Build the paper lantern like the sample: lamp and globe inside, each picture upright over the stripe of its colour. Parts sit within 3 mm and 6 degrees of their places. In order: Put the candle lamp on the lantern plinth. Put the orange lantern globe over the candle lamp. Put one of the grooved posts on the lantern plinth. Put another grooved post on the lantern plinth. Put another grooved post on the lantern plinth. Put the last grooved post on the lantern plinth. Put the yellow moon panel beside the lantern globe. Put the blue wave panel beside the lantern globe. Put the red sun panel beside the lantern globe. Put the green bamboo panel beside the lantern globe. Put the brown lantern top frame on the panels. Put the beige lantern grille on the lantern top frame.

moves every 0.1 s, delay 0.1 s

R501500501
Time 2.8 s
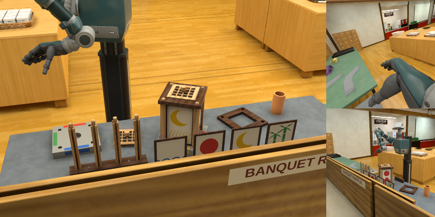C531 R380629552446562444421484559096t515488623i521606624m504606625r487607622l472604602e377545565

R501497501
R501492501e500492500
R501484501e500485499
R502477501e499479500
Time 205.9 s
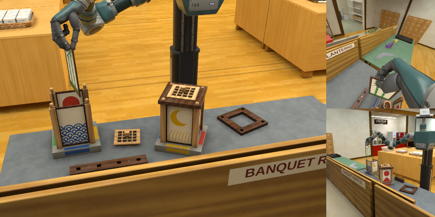C531 R428589501515589457410494456000t515537624i524552626m506553625r490543556l478542551e428600597

R457489523501511500500
R459493523501511500500
R467505520500509501500
R476518516500507501500
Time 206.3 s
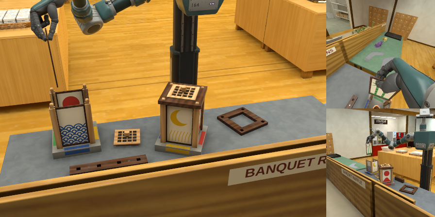C531 R409586510509589455404495471000t515537624i524552626m506553625r490543556l478542551e426600601

R485528511500505500500
R493530506
R499524503
R501515502
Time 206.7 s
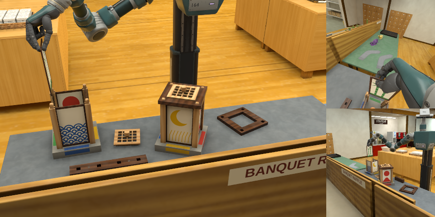C531 R403597514506589455403495477000t515537624i524552626m506553625r490543556l478542551e429609605

R501506502500500501500
hold
hold
hold
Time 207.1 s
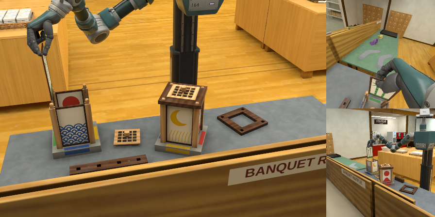C531 R403600514505589454403494477000t515537624i524552626m506553625r490543556l478542551e430612607

hold
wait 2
R501500501
R501502500499501501500
R501505500
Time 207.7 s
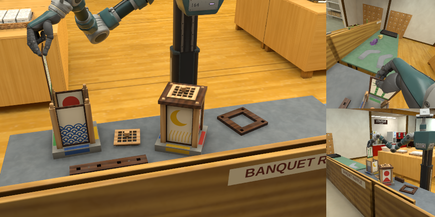C531 R403600514505589454403494477000t515537624i524552626m506553625r490543556l478542551e430612607

R502506501499501501500
R501507501499500501500
R501507501
R501506502
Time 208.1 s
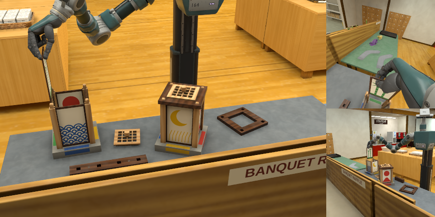C531 R403603513504588453403492478000t515537624i524552626m506553625r490543556l478542551e432614608

R501504502e499501504
R501502501
hold
hold
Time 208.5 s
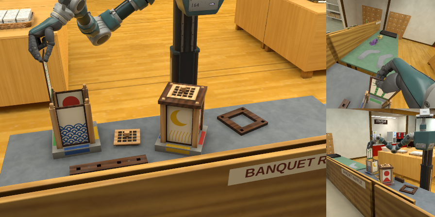C531 R403605513504588453403492478000t515537624i524552626m506553625r490543556l478542551e432615609

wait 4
R501498502
hold
hold
hold
R501500502
R501502502
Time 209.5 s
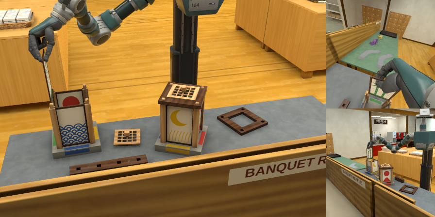C531 R403605514504588453403492478000t515537624i524552626m506553625r490543556l478542551e432615609

R501505502t500509497m500496498
R501506502
R501506501
R501504501
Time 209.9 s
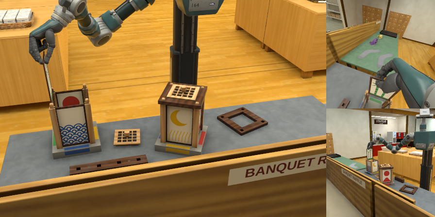C531 R403607514504588453403492478000t515537624i524552626m506553625r490543556l478542551e432616610

hold
hold
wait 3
R501503502
R501507502
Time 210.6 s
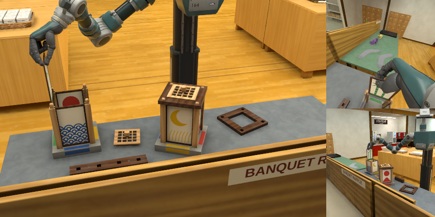C531 R403608514504588453403492478000t515537624i524552626m506553625r490543556l478542551e433617610

R501515501
R501522501
R501529501500501500500
R501533502
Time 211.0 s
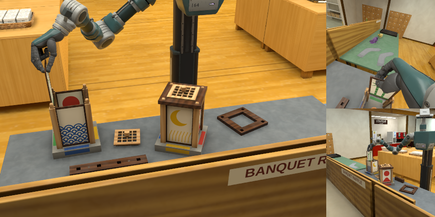C531 R403616514504588453403492478000t515537624i524552626m506553625r490543556l478542551e435620612

R501535502e509512512
R501535501500501501500e508511511
R501535501e509511509
R501534501
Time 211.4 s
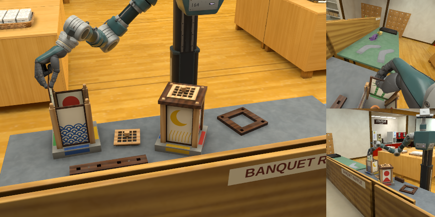C531 R403632513502588453402492479000t515537624i524552626m506553625r490543556l478542551e439626616

R501531501
R501527502500501500500
R501520502
R501513501
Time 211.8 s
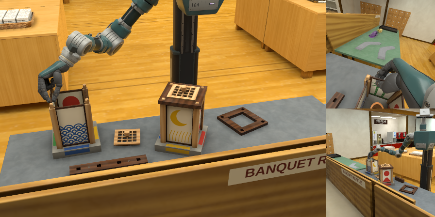C531 R403645513502588453402492480000t515537624i524552626m506553625r490543556l478542551e443630619

R500509501
R501507501
hold
R501500501
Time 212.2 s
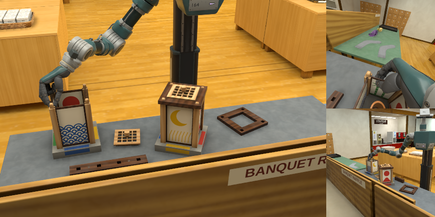C531 R403649513502588453402492480000t515537624i524552626m506553625r490543556l478542551e445632620

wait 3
Rt501505499i499497499m500498499
Rt500501500i500499500m500499500
Rt500499500i500501500m500501500
Rt500498500i500502500m500502500
Rt500498500i500503500m500503500
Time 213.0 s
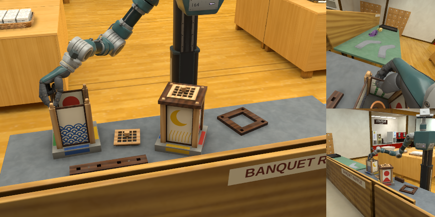C531 R403649513502588453402492481003t515536625i524553626m507554626r490543556l478542551e445632620

Rt500497500i500503500m500503500
Rt500492500i500511500m500510500r500500503l500499503
Rr500499504
Rt500496500r500497504l501498506
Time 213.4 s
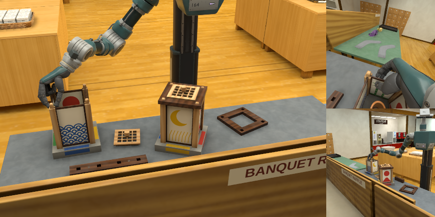C531 R403649513502588453402492481014t515531624i524560626m507560626r490542558l478541552e445632620

Rr500498505l500499504
Rr500500504l500500503
Rr500500504l500500502
hold
